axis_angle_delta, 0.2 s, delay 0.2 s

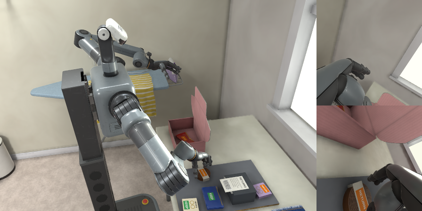R 424 -192 56, 17 -27 -95, 85 52 0, 96, tips 17 -12 122, 29 101 125, 6 106 124, -13 40 67. L 438 271 413, 50 -69 -52, -82 -58 -2, 96, tips 17 13 122, 29 -106 123, 6 -107 125, -18 -107 121. Base. Camera -17 -999 1034, 22 82 -53, 95 -30 -5

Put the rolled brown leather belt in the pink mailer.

right position: 0.0 -0.1 -1.1; thumb: 0.0 0.0 0.0; index: 0.0 0.4 -0.2; middle: 0.0 0.0 0.0; ring: 0.0 0.0 0.1
left position: 0.0 0.0 0.0
base: 0.0 0.0 0.0
